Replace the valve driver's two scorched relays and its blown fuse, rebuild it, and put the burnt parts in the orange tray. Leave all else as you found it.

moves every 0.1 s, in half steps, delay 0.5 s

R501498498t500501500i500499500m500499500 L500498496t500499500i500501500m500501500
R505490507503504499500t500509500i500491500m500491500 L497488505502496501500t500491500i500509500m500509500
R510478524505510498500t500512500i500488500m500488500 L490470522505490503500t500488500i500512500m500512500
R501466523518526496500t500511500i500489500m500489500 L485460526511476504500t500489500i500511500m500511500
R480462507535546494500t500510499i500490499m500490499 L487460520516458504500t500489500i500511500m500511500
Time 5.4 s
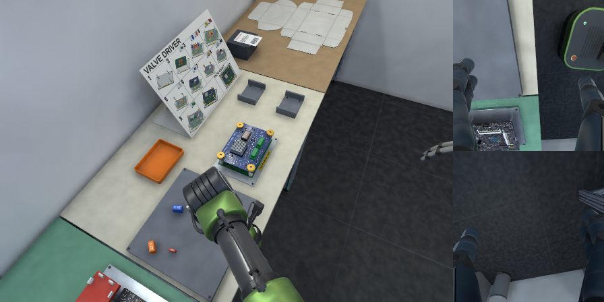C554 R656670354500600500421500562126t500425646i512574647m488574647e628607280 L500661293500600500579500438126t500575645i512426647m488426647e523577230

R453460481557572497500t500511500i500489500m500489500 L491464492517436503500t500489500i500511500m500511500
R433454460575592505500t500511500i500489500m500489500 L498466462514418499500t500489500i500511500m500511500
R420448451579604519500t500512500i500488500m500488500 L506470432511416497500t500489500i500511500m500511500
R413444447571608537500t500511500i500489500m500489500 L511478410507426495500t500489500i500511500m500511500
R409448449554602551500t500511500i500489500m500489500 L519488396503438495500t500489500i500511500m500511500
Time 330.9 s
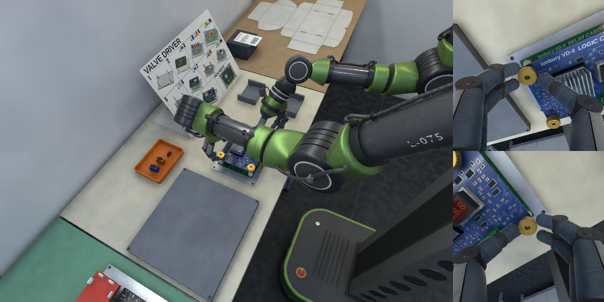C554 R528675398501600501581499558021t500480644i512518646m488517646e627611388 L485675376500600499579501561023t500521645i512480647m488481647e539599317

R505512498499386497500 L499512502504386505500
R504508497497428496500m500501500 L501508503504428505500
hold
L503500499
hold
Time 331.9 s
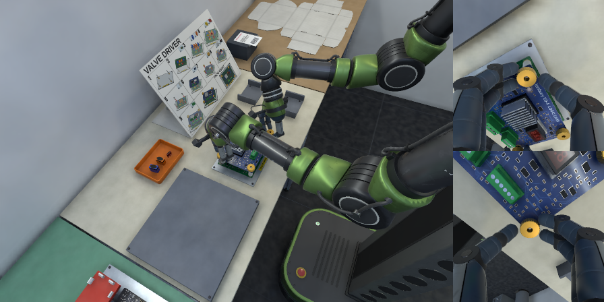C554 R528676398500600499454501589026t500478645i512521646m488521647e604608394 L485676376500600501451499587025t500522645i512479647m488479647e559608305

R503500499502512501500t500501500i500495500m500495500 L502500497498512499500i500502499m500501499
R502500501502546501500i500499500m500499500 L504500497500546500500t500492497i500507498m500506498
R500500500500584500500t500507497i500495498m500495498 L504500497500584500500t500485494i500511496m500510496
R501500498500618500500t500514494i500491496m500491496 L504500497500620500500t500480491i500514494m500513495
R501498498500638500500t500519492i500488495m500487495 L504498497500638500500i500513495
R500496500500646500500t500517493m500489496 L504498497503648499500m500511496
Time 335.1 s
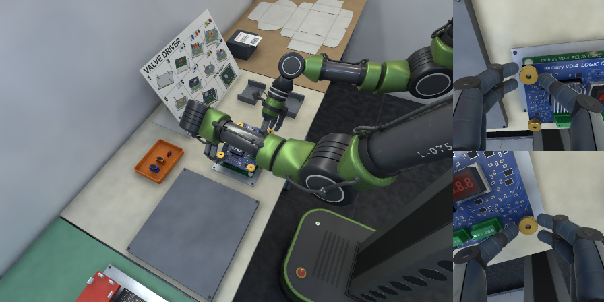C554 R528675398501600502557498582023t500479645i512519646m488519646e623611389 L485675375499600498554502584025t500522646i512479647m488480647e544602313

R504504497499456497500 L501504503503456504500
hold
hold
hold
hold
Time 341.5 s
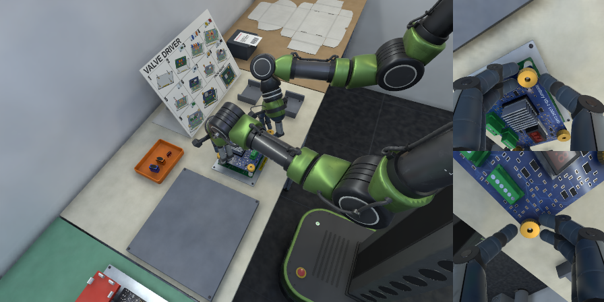C554 R528676398501600499454501589027t500477646i512522646m488522647e603608394 L485676375500600500451500587026t500522645i512479647m488479646e559608305

R501500498500618500500t500516493i500490495m500488495 L503498499501620498500t500483493i500511495m500510496
R500498500500636500500t500517493i500488495m500487495 L502498501503638499500t500481492i500512495m500510496
R500498500499646502500t500517493 L502498501503648499500m500508497
R500496500499650502500t500516493 L503496499503652499500
R500496500499650502500 L503496499501652498500
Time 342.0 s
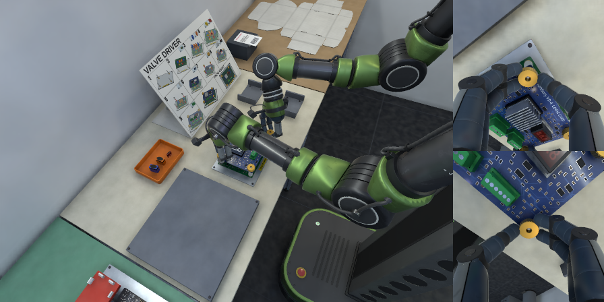C554 R528676398499600501466499594017t500481646i512515647m488516647e605608393 L485676375500600499462501593018t500519646i512484647m488484646e559608305

R500496500501650503500 L504496497502650497500
R502496501501644503500 L504496497500644496500
R502496501503636504500 L504496497499638497500
R500496500502606505500 L504496497499608497500
R500496500502566505500 L504494497499568497500
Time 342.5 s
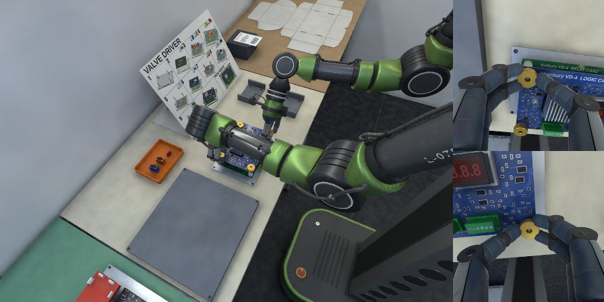C554 R528677398502600501555498583013t500483645i512513646m488514646e619611390 L486677375499600499553501585013t500517645i512485646m488486645e548604311

hold
R500496500
hold
hold
hold
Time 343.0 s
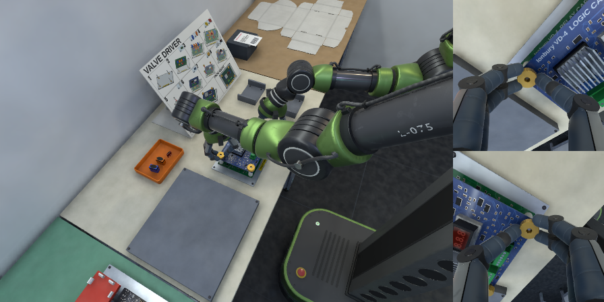C554 R528677398502600500600498509013t500483645i512513646m488514646e629611387 L486677375500600501599500512013t500516645i512485646m488486645e535595322

Lt500485494i500513495m500510497
hold
L502494501
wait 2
R500494500500496500500t500511496i500492497m500491497 L503492499500496500500t500489496i500509497m500507498
R502492501500486500500t500503499i500498499m500497499 L503490499500486500500t500497499i500503499m500502499
R503488499500454500500t500499500i500501500m500501500 L502486501499454502500t500501500i500499500m500499500
R503484499500418500500t500498500i500502500m500502500 L502482501499418502500t500502500i500498500m500498500
R504484497500384500500t500497500i500503500m500503500 L502484501500384500500t500503500i500497500m500497500
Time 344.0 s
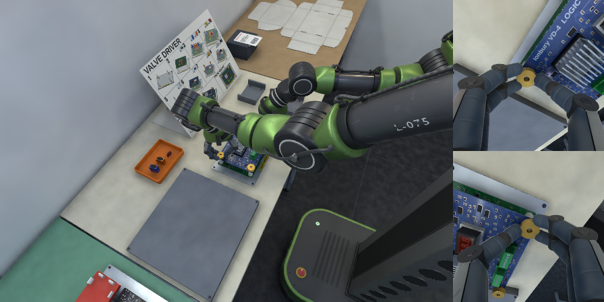C554 R528677398501600500600499501013t500484644i512514646m488514646e631611387 L486676375501600500600499503013t500516645i512485646m488485646e533593324

R502490497499364502500t500497500i500503500 L503490499502364501500i500497500
R500496496499354502500m500502500 L501496498503354499500t500503500i500497500m500497500
R499498497496350503500 L503498499503350499500
R499496497497350501500i500503500m500503500 L503498499503350499500t500502500i500498500m500498500
R501496498496350500500 L503500499502350501500
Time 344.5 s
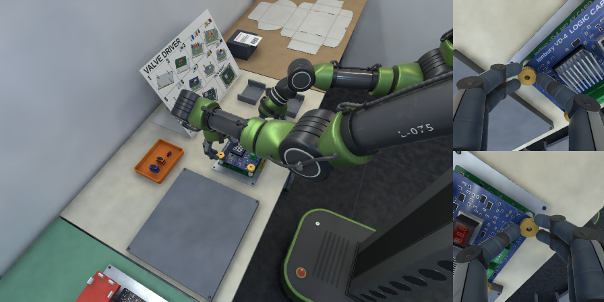C554 R528675398501600501596498527018t500481645i512516646m488517647e630611387 L486675376500600499596500530018t500518645i512483647m488483646e535595322

R504502497498352499500 L503504499502352501500t500501500
R505510498498358499500t500499500 L502512501503358504500m500499500
R505512498497390496500 L500512500503390504500
R504508497497432496500 L499508502503432504500
hold
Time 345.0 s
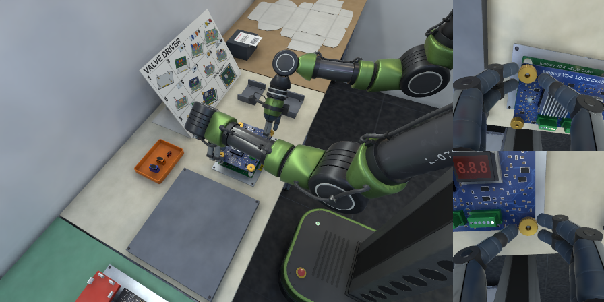C554 R528675398500600502531498595024t500478645i512519646m488519647e619611390 L485674376501600499528501596024t500521645i512479647m488480646e548604310

hold
hold
hold
R501498498501502498500t500501500i500499500m500497499 L504500497499502502500t500499500i500502500m500501500
R501498498501504498500t500509500i500495500m500494499 L504502497499506502500t500491500i500505500m500510500
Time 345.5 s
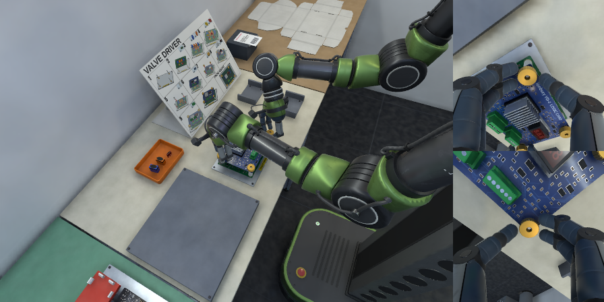C554 R528676398499600500456500590026t500478645i512521646m488521647e605608393 L485676376501600500453500588026t500522645i512479647m488479646e559608305

R501498498501506498500t500510500m500494500
R501498498502512501500t500504500 L503502499500514500500t500496500i500505500m500505500
R501498498502546501500t500498500i500495500m500501500 L504502497500546500500t500502500i500505500m500500499
R500500500502584501500t500507497i500496498m500495498 L504502497500586500500t500496498i500502499m500504498
R500500500500618500500t500514495i500492497m500490496 L504500497500620500500t500488496i500506498m500508498
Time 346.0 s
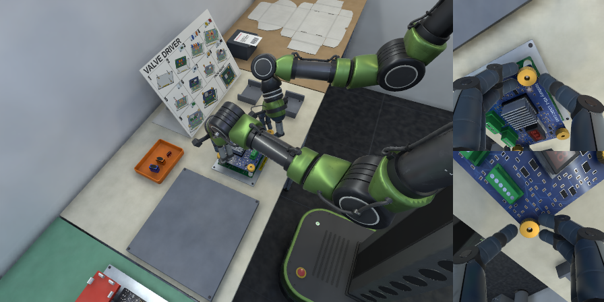C554 R528676398500600500454500589025t500478645i512521646m488520647e604608393 L485676376500600500451500587025t500522645i512479647m488479646e559608305

R501500498499638502500t500520492i500490496m500486495 L503498499501638498500t500480493i500510496m500513496
R501498498499646502500 L502496501503648499500t500480492i500512495m500512496
R502498501499650502500 L503496499503650499500
R502498501499650502500 L503496499501652498500i500513495m500512495
R502498501501650503500 L503496499501650498500i500512495
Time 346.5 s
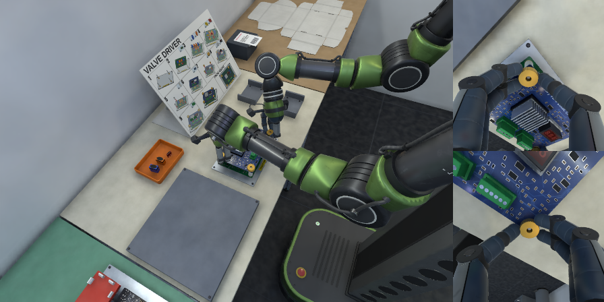C554 R528676398501600501480499598017t500482645i512515646m488517646e606609393 L486677375500600499477501597017t500519646i512484647m488485646e558608305

R502496501501644503500t500516493 L503496499499646497500
R503496502500636504500 L503496499499638497500
R502496501500606504500 L503496499499608497500
R503496499502566505500 L503494499499568497500
hold
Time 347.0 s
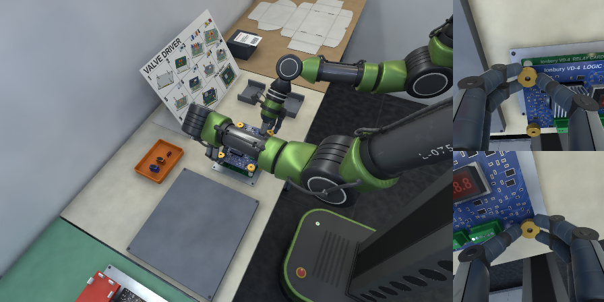C554 R528677398502600501571498571014t500484645i512514646m488515646e621611389 L486677375499600500569501572013t500516645i512484646m488487646e545603312

R503496499
Rt500514494i500492497m500490496
Rt500512496i500493498m500492497
Rt500511496i500494498 Lt500484494i500512496
R503496499500498500500t500505498i500497499m500496499 L503494502500496500500t500492497i500506498m500506498
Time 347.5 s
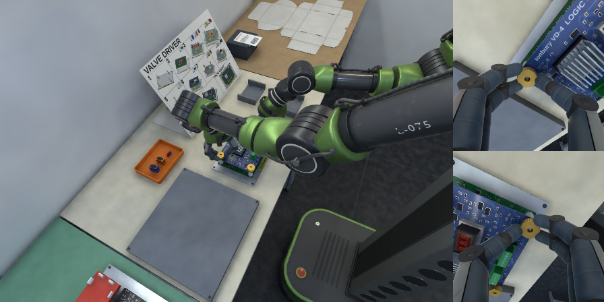C554 R528677398501600499600499504013t500484645i512515646m488515646e630611387 L486677375500600501600500505013t500516645i512484646m488487646e534594323

R503496499500494500500t500500499i500500499m500499500 L503494502499492502500t500501500i500500501m500500501
R503492499500468500500t500499500i500501500m500501500 L502490501499468502500t500502500i500499500m500499500
R504486497500432500500t500498500i500503500m500503500 L502486501499430502500t500503500i500498500m500498500
R503484499500396500500t500497500i500504500m500504500 L502484501500394500500t500504500i500497499m500497499
R504488497500372500500 L502488501500370500500i500497499
R502494497497358501500t500499499 L503492499500358500500i500498500m500498499
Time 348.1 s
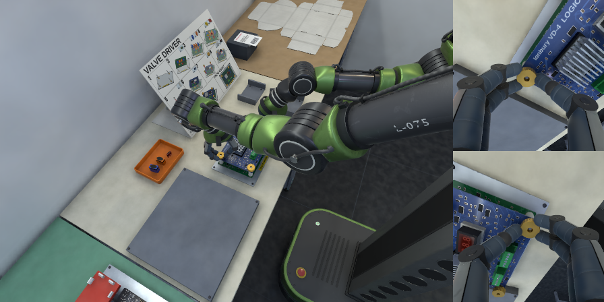C554 R528676398501600500600499502015t500483645i512515646m488515646e631611387 L486677375501600501600499503014t500516645i512483647m488486646e533593324

R499496497497352501500 L503496499500352500500m500497500
R499496497497350501500t500499500m500501500 L503498499503350499500t500501500
R498496499497350501500m500501500 L500498500502348501500
R501500498497352501500i500501501 L500502500503350502500t500501500
R503508499498356499500m500501500 L500508500503354504500
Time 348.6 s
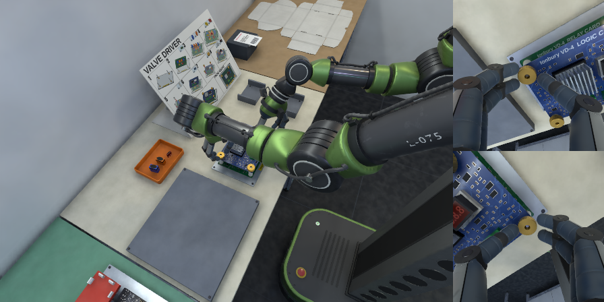C554 R529675398502600501584498554023t500479645i512519646m488519647e628611388 L486675376500600500583501556023t500521645i512480646m488482647e539598318

R504512497499374497500i500501500 L501510503503374504500
R504510497499414497500 L501508503504416505500
hold
Rt500499500
hold
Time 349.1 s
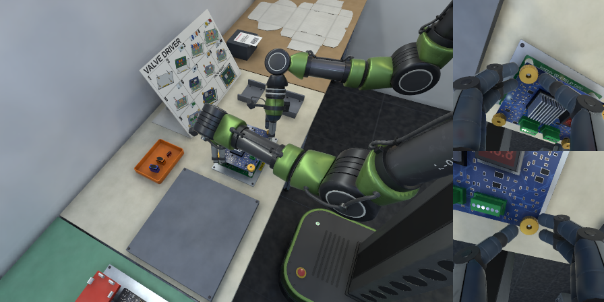C554 R528675398499600501499499600025t500478645i512521647m488520647e613610392 L486675375501600499496502600025t500522645i512479647m488479647e553606307

hold
hold
R500498500500502500500t500506500i500494500m500495500 L501498498498502499500t500495500i500505500m500505500
R500498500498504499500t500510500i500490500 L499498497
R500498500498506499500i500494500m500495500 L498498499498504499500t500495500i500505500m500505500
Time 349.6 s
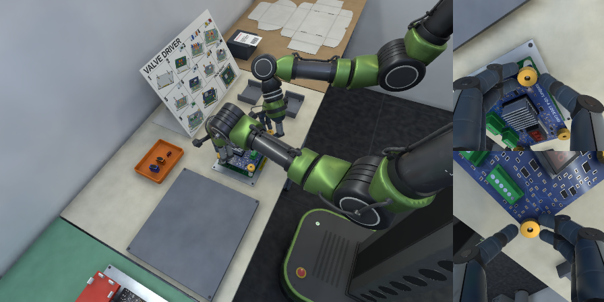C554 R528676398500600501454499589026t500478645i512521646m488521647e604608393 L485676376500600501451499587026t500522645i512479647m488479647e560609304

R502498501500512500500t500499500i500501500m500495500 L501500498498512499500t500499500i500505500m500505500
R502500501500546500500m500494500 L503500499498546499500i500505500m500501500
R500500500500584500500t500506498i500494499m500497499 L503500499500584500500t500495498i500503498m500504498
R500500500500618500500t500513496i500490497m500494497 L503500499500618500500t500489496i500506497m500506497
R499498497499638502500t500512497i500492498m500496498 L503498499503638499500t500486495i500507497m500508497
R500498500499646502500t500512496m500495497 L503498499503648499500t500486494i500508497m500508497
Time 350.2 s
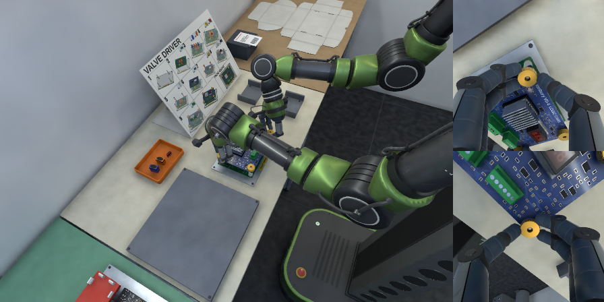C554 R528676398500600500455500589017t500483646i512517647m488517647e604608393 L485676376500600500452500588018t500519646i512483647m488483647e559608305

R500498500501650503500t500512496i500494498m500494498 L503498499503652499500t500486495
R502498501501650503500t500513495i500493497m500492497 L503498499501652498500
R502498501501650503500t500514495i500492497 L504496497501650498500t500487495
R502498501501644503500t500515494i500491497m500491497 L504496497499644497500
R501496503500636504500t500514494m500492497 L504496497499638497500
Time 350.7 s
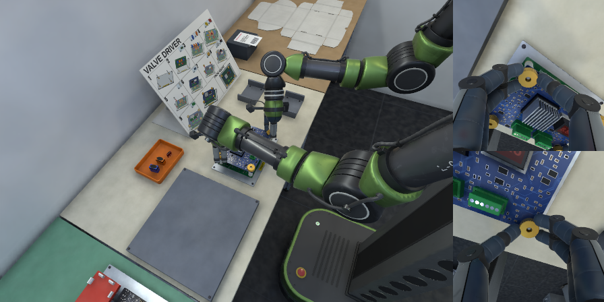C554 R528676398501600500508499600016t500483646i512515646m488515647e612610392 L485677375500600498504502600015t500518645i512486646m488485646e553607307

R500496500502604505500i500492497 L504496497499608497500
R500496500502564505500 L504496497499568497500
hold
Lt500490497i500507498m500507498
R503496499502504501500 Lt500489496i500508497m500508497
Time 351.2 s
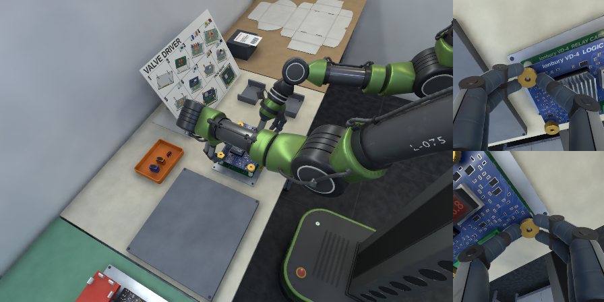C554 R528677398502600500589498546014t500483645i512514646m488515646e627611388 L486677375498600500587501549014t500517645i512486646m488485646e539599317

Lt500488496i500509497m500509497
hold
hold
Rt500513496 Lt500489496
R503496499500496500500t500506498i500496499m500496499 L501496498499496502500t500495498i500504499m500504499
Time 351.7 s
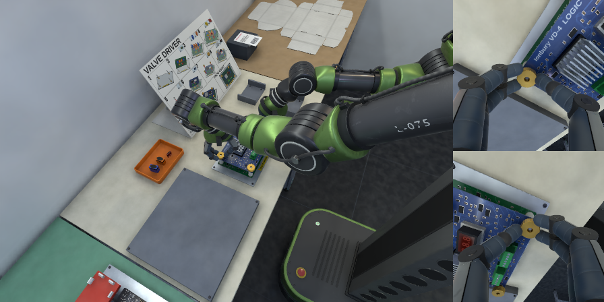C554 R528677398500600500600500501014t500484645i512515646m488515646e631611387 L486677375500600501600500503015t500517645i512485646m488484646e533593324

R503494499500486500500t500499500i500501500m500501500 L501494498499486502500t500501500i500499500m500499500
R503488499500454500500t500498500i500502500m500502500 L501488498500454500500t500502500i500498500m500498500
R503484499500418500500t500498500i500503500m500503500 L500484500500418500500t500503500i500497500m500497500
R503486499500386500500t500497500i500504500m500504500 L502484501500384500500t500503500i500497500m500497500
R502492497500366500500t500498499 L503490499500364500500i500497500
R500494496499354502500t500498499 L503496499503354499500i500497500m500498500
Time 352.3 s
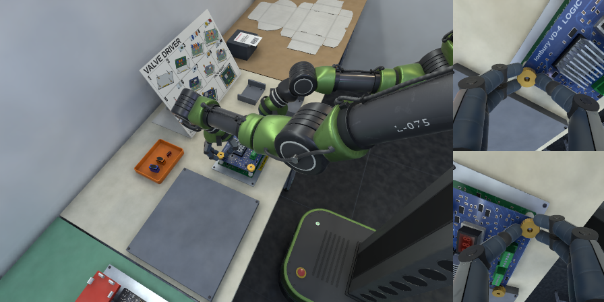C554 R528676398500600500600500502015t500483645i512515647m488516647e631611387 L486677375500600500600500504015t500517645i512485646m488484646e533593324

R499496497497350501500t500499499i500502500 L503498499503352499500t500501500
R499496497497348501500t500499500 L502498501503350499500t500501500m500499500
R501498498497350501500 L502498501502350501500
R501502498498352499500i500501500 L502504501502352501500
R503510499498358499500 L502510501503358504500
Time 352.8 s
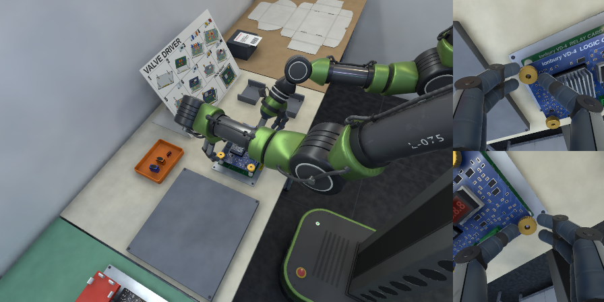C554 R528675398501600501580499560024t500479645i512519647m488520647e627611388 L485675375499600499578502563023t500521645i512481647m488480646e540599317

R503510499499390497500 L500510500503390504500
R504508497499432497500 L501506503504432505500
Rm500501500
hold
hold
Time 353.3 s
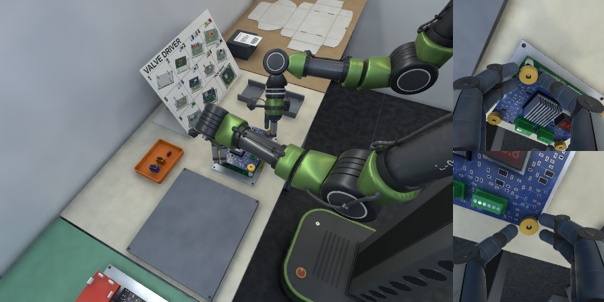C554 R528675398499600501491499600026t500478645i512521647m488521647e612610392 L485675375501600498488502599025t500522645i512479647m488479646e554607307

hold
R500498500500502500500i500498500m500498500 L501500498498502499500t500499500i500502500m500501500
R500500500500504500500t500509501i500495500m500494500 L501500498498506499500t500490500i500505500m500505500
R500500500500506500500t500510501 L501500498
R502500501500514500500t500504500i500495500m500494500 L501500498500514500500t500495500i500505500m500505500
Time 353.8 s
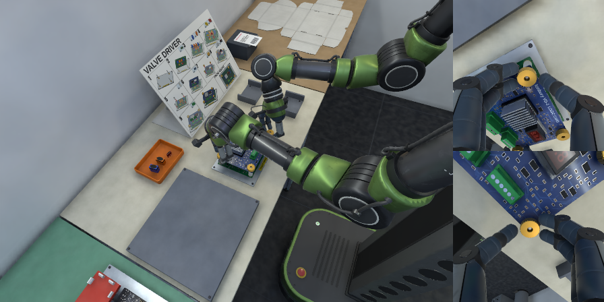C554 R528676398500600500454500589027t500478645i512521647m488521647e604608393 L485676376500600500451500587026t500522645i512479647m488479646e559608305

R502498501500546500500t500499500i500494500m500494500 L504500497500546500500t500502500i500501500m500505500
R500500500500584500500t500506498i500497499m500498499 L505500496500586500500t500494498i500504499m500503499
R500500500500618500500t500512496i500495498m500495498 L504500497500620500500t500488496i500507498m500505498
R501500498500638500500t500518494i500493497m500493497 L503498499500638500500t500482493i500510496m500506497
R500498500500646500500t500517493i500492496m500492496 L504498500503648499500t500484493i500508497
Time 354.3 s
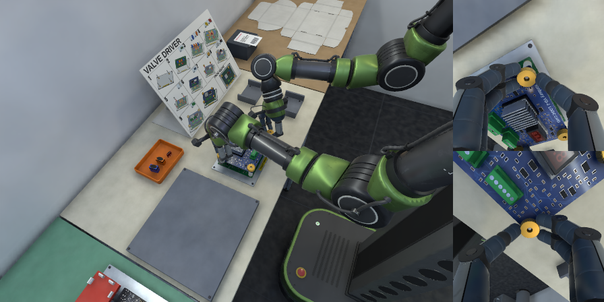C554 R528676398500600500456500590018t500483647i512518647m488517647e604608393 L485676376500600500453501588017t500517646i512482647m488483647e559608305

R499498502499650502500i500491497 L504498497503650499500t500485494i500507497
R501498503499650502500m500492497 L504498497501652498500
R501498503501650503500 L502498497501652498500
R501498503501644503500t500516494i500492497m500491497 L502498497499646497500m500506498
R502498501501636503500 L502498497499638497500
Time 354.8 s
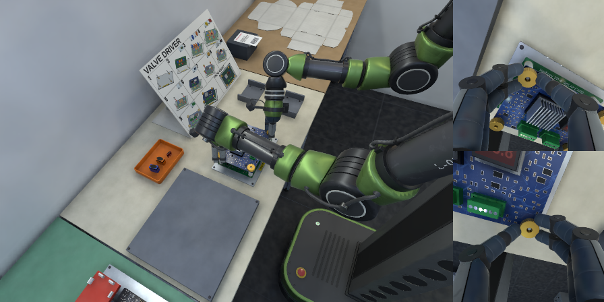C554 R528677398501600501518499598015t500483646i512516647m488515647e612610392 L485677376499600498515502599014t500517646i512486646m488485646e553606308

R502498501502606505500i500496498m500491497 L504498493497608496500
R501496498502566505500 L505496491498570499500i500502499m500510496
Rm500488496 L503496495498534499500
Li500506498m500508497
R504498493m500485495
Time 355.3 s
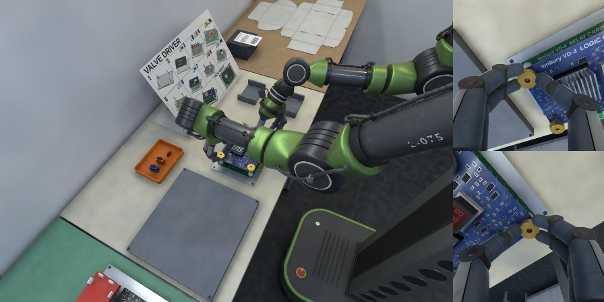C554 R528677398502600499593498538014t500483646i512513646m488515646e626611388 L485677376498600501591501541014t500517646i512487645m488484646e539599317

hold
Lt500488495
L499496497500498500500t500494498i500504499m500504499
L499496497500494500500t500501500i500499500m500499500
L499492497500466500500t500502500i500498500m500498500
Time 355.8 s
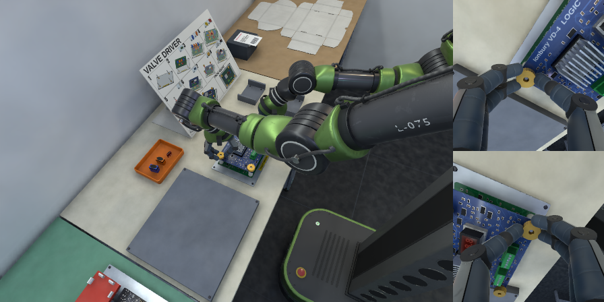C554 R527676399500600499600500501013t500485645i512512645m488518647e631611387 L486677375500600500600500503013t500515645i512485646m488484646e534593324

L501486498501426503500t500502500i500497500m500497500
Ri500498499m500485494 L501484498499388502500t500503500i500496500m500496500
L504488497502364501500t500502499i500497500m500497500
L502492497503354499500i500499500m500499500
L504496497503350499500t500502500
L503498499503350499500t500502500i500499500m500499500
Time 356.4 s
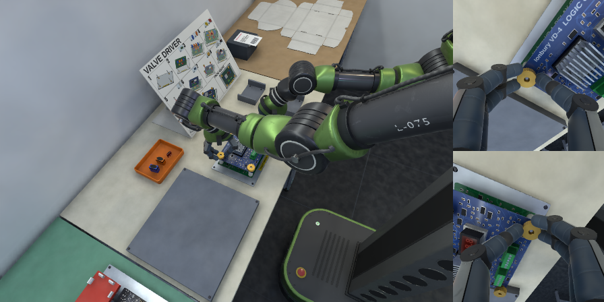C554 R527676399499600499600501501013t500485645i512512645m488518647e631611387 L486676376500600500600500507017t500518646i512484646m488483646e534593323

L504498497502350501500i500498501m500499500
L502504497502350501500
L501510498503352502500
L500512500505382503500
L501508503504426505500
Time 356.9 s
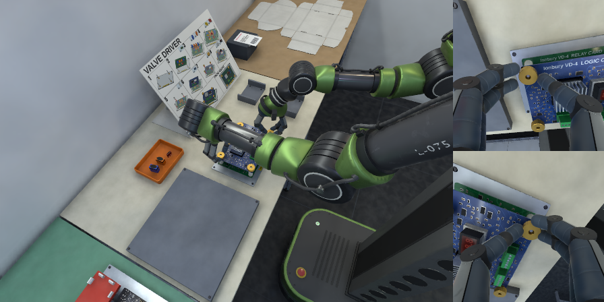C554 R527676399499600499600501501013t500485645i512512645m488518647e631611387 L485675376499600498559502580023t500521645i512481646m488480646e545603313

hold
Rt500513495i500499500m500484494
hold
hold
L502498497500500500500i500501500
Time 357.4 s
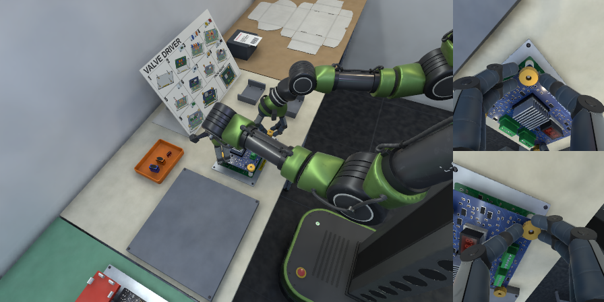C554 R527676399499600499600501501013t500485645i512512645m488518647e631611387 L485676375501600498465502594026t500522645i512479647m488479646e558608305

L503498495t500491500i500505500m500509500
L501498494500502500500t500490500m500510500
L501498494500504500500t500496500i500505500m500505500
L503498495500512500500t500501500i500505500m500500499
L503498495500546500500t500494498i500503499m500504498
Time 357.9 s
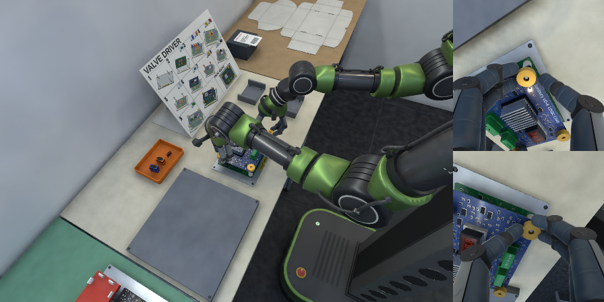C554 R527676399499600499600501501013t500485645i512512646m488518647e631611387 L485677376500600500451500587026t500522645i512479647m488479646e559608305

L503498495500586500500t500488495i500506497m500508497
L502498497500620500500i500505498
L504500497501638498500t500487495i500506498
L504498497503648499500t500486495m500506498
L502498497504652497500t500485494i500507497m500506498
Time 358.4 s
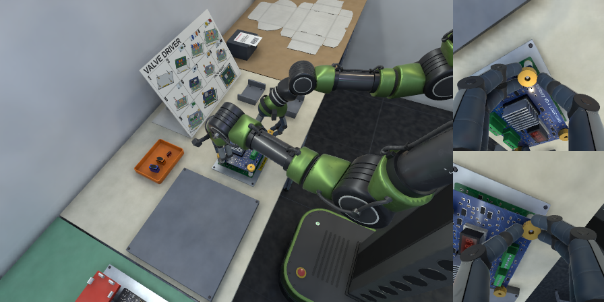C554 R527676399499600499600501501013t500485645i512512646m488518647e631611387 L485676375500600499455501589018t500519646i512484647m488484647e559608305

L500496496504652497500i500509497m500504499
L497496498501652498500t500487495i500512496m500501500
L494494499501652498500i500514495m500499501
L497496498501646498500
L499494497501610498500t500487495i500511496m500503499
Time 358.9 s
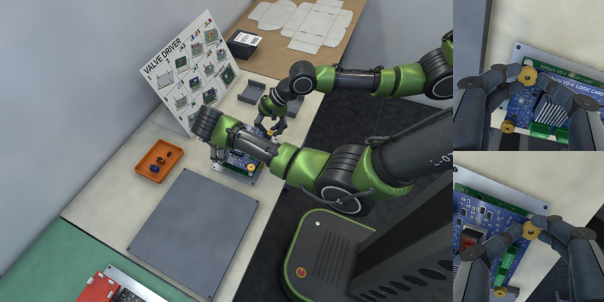C554 R527676399499600499600501501013t500485645i512512646m488518647e631611387 L486677375499600498534502594013t500516645i512483647m488490645e551606309

L499494502i500512495m500499500
L500494504i500515495m500497501
L500494504500512500500
hold
hold
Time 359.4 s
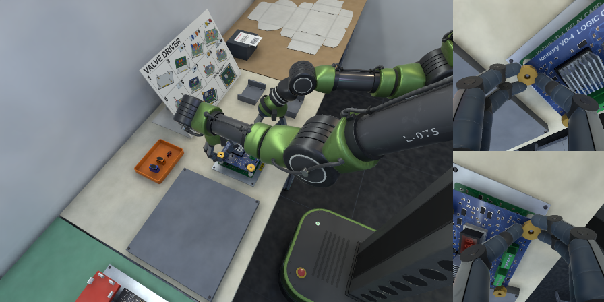C554 R527676399499600500600501501013t500485646i512512646m488518647e631611387 L486677374499600500597501522011t500515645i512482647m488492644e537597319

L500494504500502500500
Li500517494m500496502
hold
Rt500510496i500499500m500486495 Lt500491496i500514495m500497501
Rt500504499i500499500m500495499 Lt500497499i500506499m500499500
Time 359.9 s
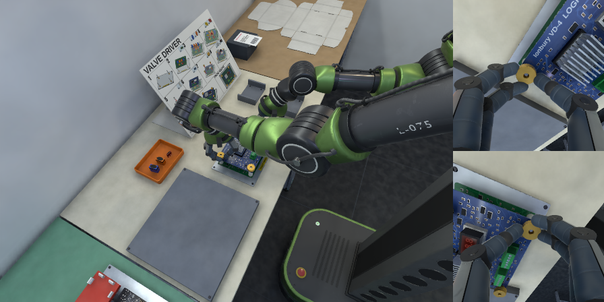C554 R527676399499600500600501501013t500485646i512512646m488518647e631611387 L486677374500600500600500504011t500515645i512480647m488493644e534594323

Rt500499500i500501500m500501500 Lt500501500i500499500
Rt500498500i500502500m500502500 Lt500502500i500498500m500498500
Rt500497500i500504500m500503500 L499496506t500503500i500497500m500496500
Rt500496500i500505500m500504500 Lt500504500i500496500m500494500
Rt500492499i500511500m500506499 Lt500507500i500495499m500484501
Ri500511500m500503499 Li500498499m500481502
Rt500496500i500509500m500501500 Li500501499m500478503
Ri500503500 Lt500502501m500489502
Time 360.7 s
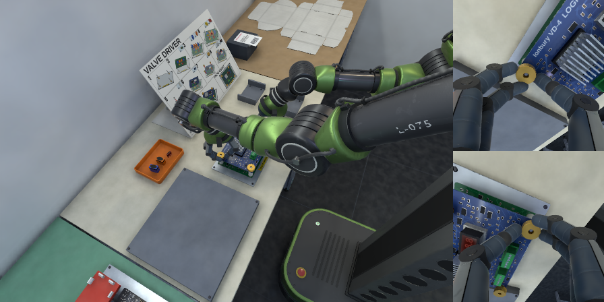C554 R527676399499600500600501501017t500483646i512513646m488520647e631611387 L486677374501600500600499503014t500517645i512478647m488493644e534594323

R502496501i500499500 L503496499i500502500m500499501
R503478499 L502476497503500504500
R503456502 L504454493507498508500m500504500
R503438515500502500500 L503440474515486515500
R505428532500506500500 L505434450522474522500
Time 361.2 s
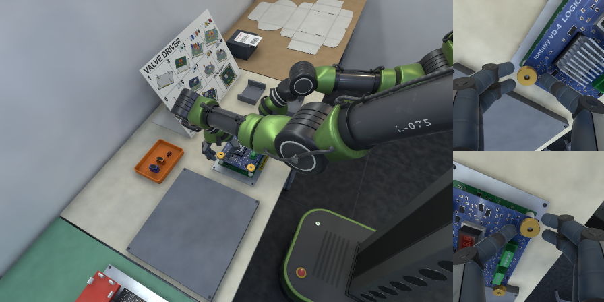C554 R528676398500600499600500501033t500475645i512525646m488524646e631611387 L486676375500600500600500503032t500523645i512475646m488474646e533593324

R505424553501508498500 L505434425524460523500
R505420574501510498500 L506436403521448516500
R504420587501510498500 L504438390516438509500
R505420594500510500500 L501440384511434501500
R506428588500510500500 L501440384508432498500
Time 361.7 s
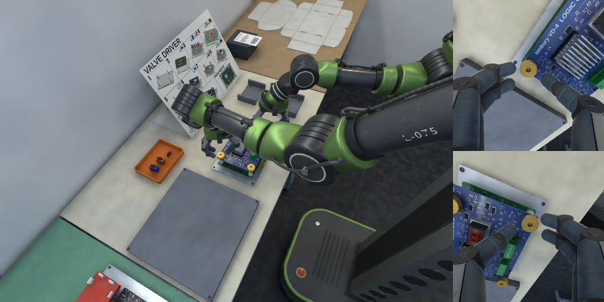C554 R528670400499600499600501501032t500475646i512524646m488524647e631611387 L486670374495600504600505506031t500524646i512476646m488476646e537597320

R505440576502510501500 L501440384506432494500
R505456553 L502444394503438490500
L501454409500448488500
R502488513501502498500 L502466435499462490500
R503496504 L501480462
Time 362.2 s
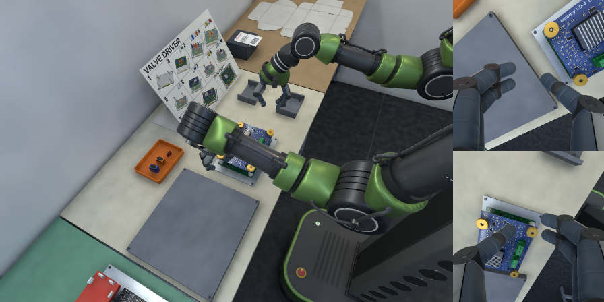C554 R528655415500600499600500494031t500475646i512524646m488524647e628611388 L486658355483598512590510543031t500524646i512476646m488476646e555608302

hold
hold
hold
hold
hold
